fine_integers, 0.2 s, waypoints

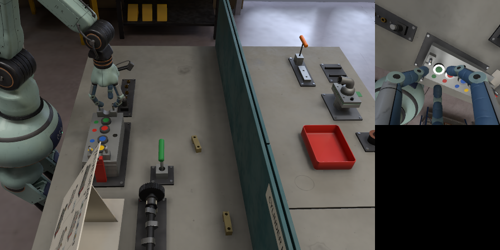R 307 -92 177, 0 0 -100, -6 -100 0, 39, tips 0 -28 147, 24 14 147, -24 14 146. Base. Camera 499 -1082 977, 6 73 -68, 100 -6 3
30684,-9160,17746,-31377,994,0,3940,0,-2759,14679,2407,1374,14655,-2392,1415,14614,0,0,0

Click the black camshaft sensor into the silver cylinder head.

31697,-3810,17346,-31137,3997,-4,3879,0,-2717,14674,2358,1364,14646,-2398,1427,14609,19,36,5
